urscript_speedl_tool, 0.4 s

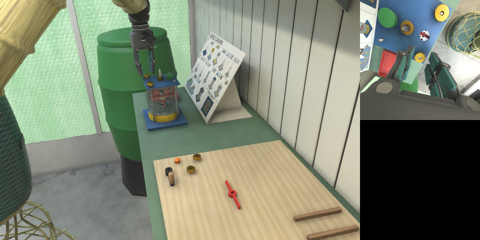R -157 348 1093, 0 100 1, -94 1 -35, 35. Base. Camera 555, -3 47 88, 100 6 0

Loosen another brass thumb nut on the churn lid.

speedl(in_tool([0.001, -0.001, 0.029, 0.00, 0.00, 0.03]), a=5)
rq_move(175)
set_base([0.000, 0.000, 0.000])
